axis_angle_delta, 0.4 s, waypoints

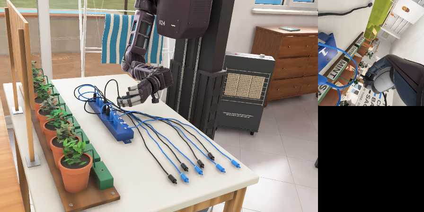R 444 130 135, 85 -47 -24, 50 86 8, 9, tips 13 28 104, 20 49 105, 6 50 105, -8 37 47, -18 35 43. Base. Camera 1025 857 536, -66 -63 -40, -72 69 9

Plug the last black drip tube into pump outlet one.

position: -0.5 -0.2 -4.0; rotation: -0.99 0.16 -0.02 3.9; gripper: 0.0; thumb: 0.2 1.9 -0.7; index: -0.2 -1.0 -0.4; middle: -0.1 -0.8 -0.4; ring: 0.0 0.0 0.0; little: 0.1 -0.1 0.1
base: 0.0 -0.1 0.0
